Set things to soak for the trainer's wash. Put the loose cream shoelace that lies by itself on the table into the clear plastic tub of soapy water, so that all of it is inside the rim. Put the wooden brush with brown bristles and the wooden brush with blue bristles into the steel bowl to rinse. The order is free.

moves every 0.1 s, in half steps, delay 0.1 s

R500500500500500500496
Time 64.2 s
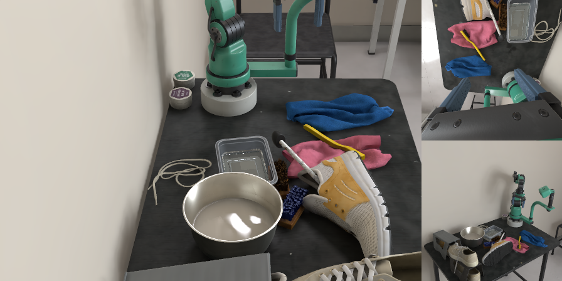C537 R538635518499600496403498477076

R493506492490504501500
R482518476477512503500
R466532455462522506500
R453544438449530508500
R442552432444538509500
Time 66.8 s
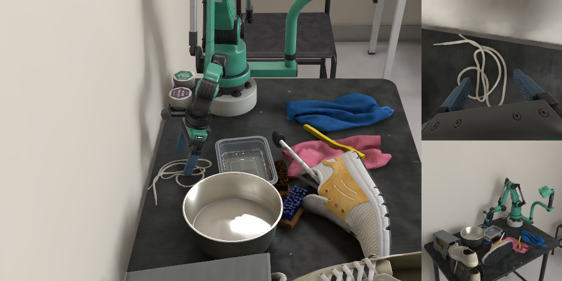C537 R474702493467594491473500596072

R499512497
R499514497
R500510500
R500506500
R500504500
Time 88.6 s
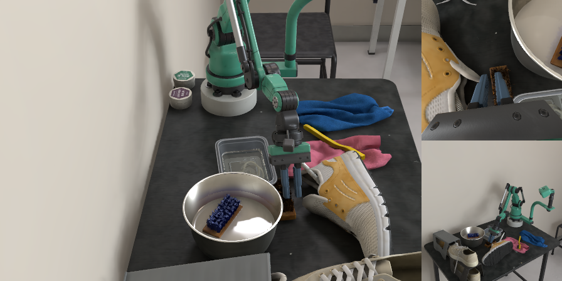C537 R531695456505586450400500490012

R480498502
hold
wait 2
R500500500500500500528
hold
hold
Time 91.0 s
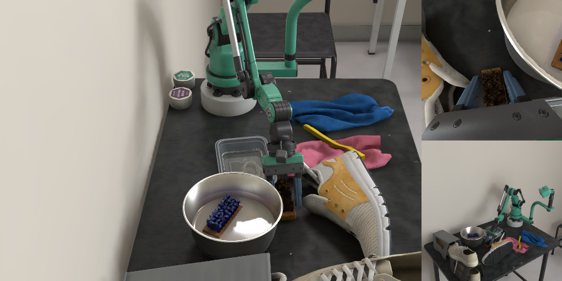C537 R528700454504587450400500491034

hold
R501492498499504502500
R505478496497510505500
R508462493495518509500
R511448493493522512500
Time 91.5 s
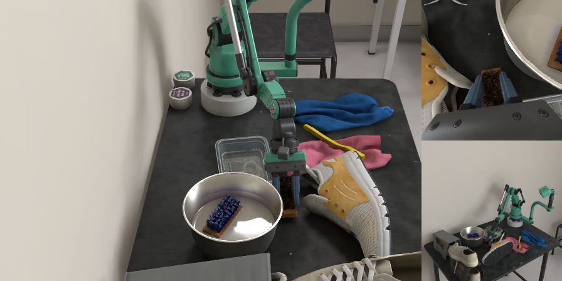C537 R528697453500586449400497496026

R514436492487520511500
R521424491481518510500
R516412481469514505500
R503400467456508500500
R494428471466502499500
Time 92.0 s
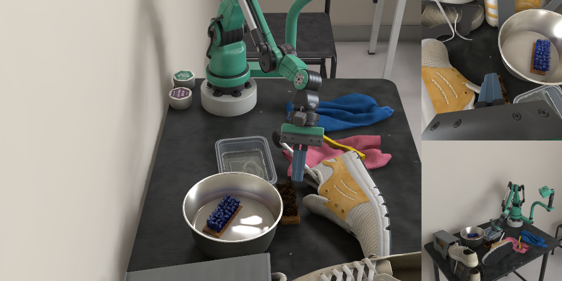C537 R532678450485575435401491513000

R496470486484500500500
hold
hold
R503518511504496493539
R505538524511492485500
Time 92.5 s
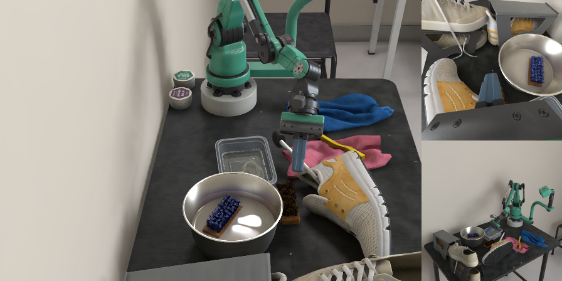C537 R531672447485567427401494514000

R504558533523492481500
R501568533534492478500
R492564521540492484500
R484550504538494490500
R484544495528496495500
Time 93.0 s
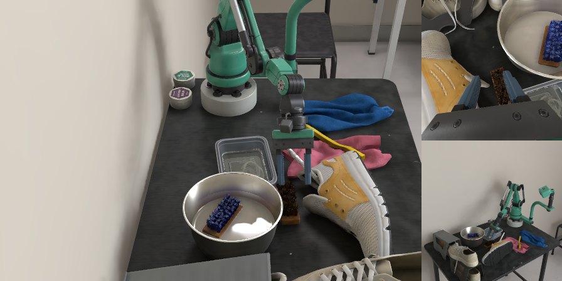C537 R531687454501584446400506507039

R491536492
R495522493
R498508496
hold
hold
R500516496
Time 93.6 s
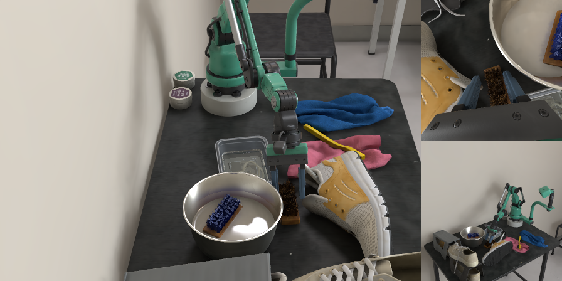C537 R529693452503588453400507507039

R500532493
R499536490
R500530493
R500518496
hold
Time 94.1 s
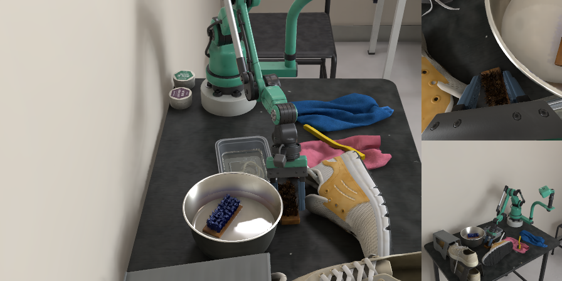C537 R529700451503588453400507507039

hold
hold
R500500500500500500461
hold
hold
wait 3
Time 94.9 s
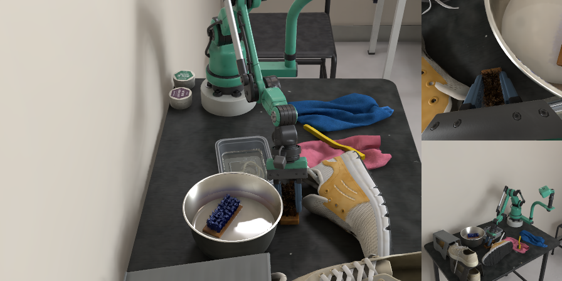C537 R529700450503588453400507507026

R500490500500502500500
R499470497501508503500
R500450496499514502500
R503434495496522500500
R509424496493524496500
R518418497489524491500
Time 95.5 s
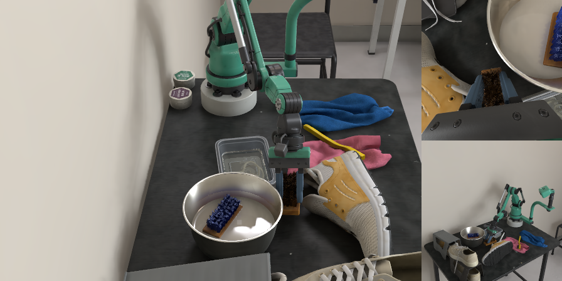C537 R529691450498588453402506516026

R514414487475520488500
R495404472459518488500
R463414456452512491500
R429440443456508500500
R407472437473508507500
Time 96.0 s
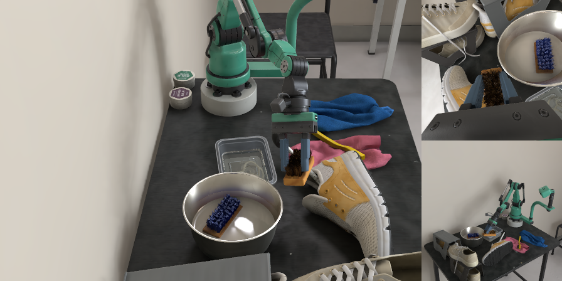C537 R528668444496573432407522529026

R397500435490510513500
R409536445509514512500
R433574461527520509500
R460592481534520506500
R479594497529512505500
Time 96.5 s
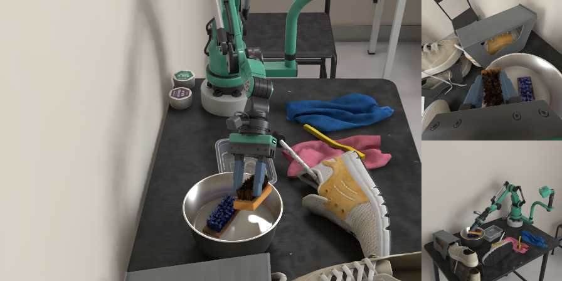C537 R506672430483570431409515538026

R491580504520506502500
R498564503
R500538500
R500518500502500501500
hold
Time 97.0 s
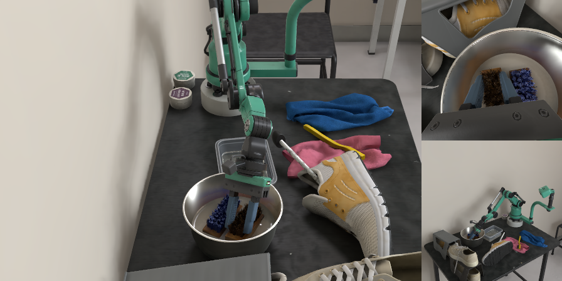C537 R503691429477579443411507546026

hold
hold
R500500500500500500512
hold
hold
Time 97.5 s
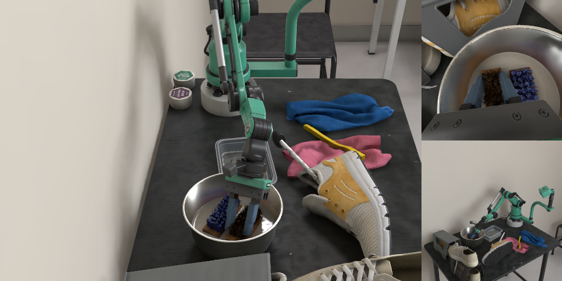C537 R503691429477579444411506546026

hold
R502492501
R503468506
R505442512496500495500
R505420515486500485500
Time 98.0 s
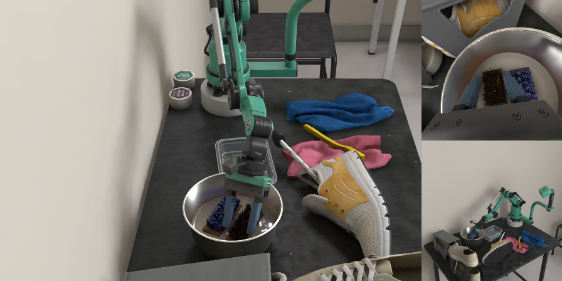C537 R503689430477579444411506546038

R505412515474502473500
R505418512464502463500
R503430511460502458500
R500446507464502463500
R500460504472502472500
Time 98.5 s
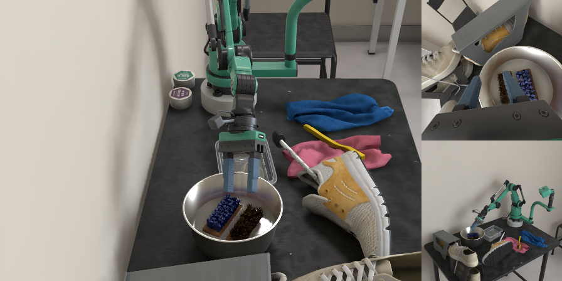C537 R505668433495567426418539541038

R499478502484502484500
hold
R500500500
hold
hold
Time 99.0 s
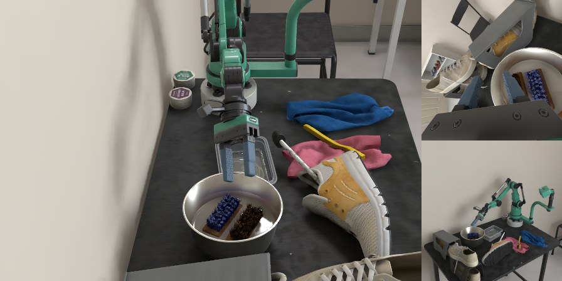C537 R505663434502557418424555536038

hold
hold
hold
hold
hold
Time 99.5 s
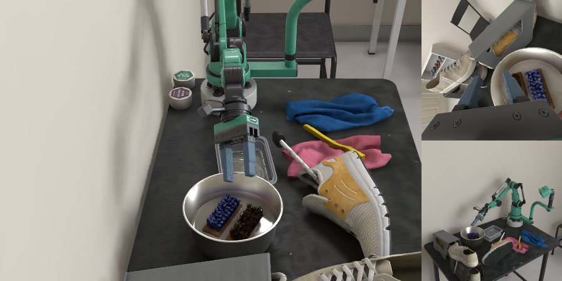C537 R505663434502557418424554536038

hold
hold
hold
hold
hold
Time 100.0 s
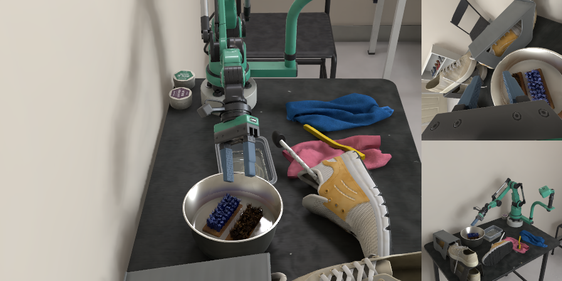C537 R505663434502557418424554536038

hold
hold
hold
hold
hold
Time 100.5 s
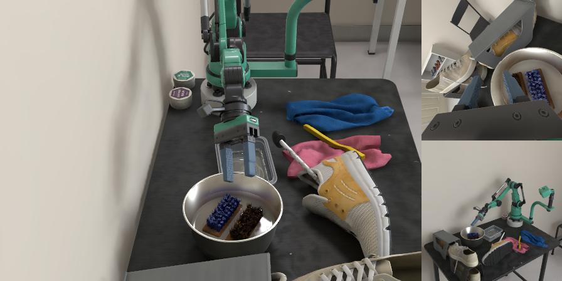C537 R505663434502557418424554536038

done
